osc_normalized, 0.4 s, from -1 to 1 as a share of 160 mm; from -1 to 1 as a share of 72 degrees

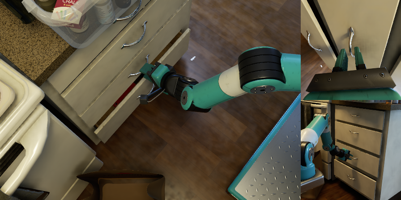R 795 185 75, 87 1 -50, 50 0 87, 22. Camera 457 502 1171, 23 -21 -95, -76 -65 -4

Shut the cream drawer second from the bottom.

[-0.046, -0.006, 0.024, 0.000, 0.000, 0.000, 0.54]
